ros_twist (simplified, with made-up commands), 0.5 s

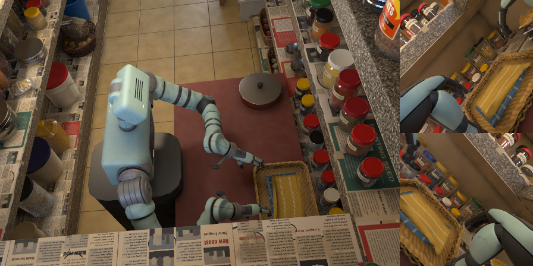R 482 -294 962, 31 0 -95, 95 0 31, 70, tips 12 -2 105, 18 81 106, 4 80 105. L 484 -95 963, 30 -8 -95, -92 25 -31, 70, tips 12 2 105, 18 -80 106, 3 -81 106. Base. Camera 380 -713 2270, -6 52 -85, 99 -5 -11

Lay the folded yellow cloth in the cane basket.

finished: true
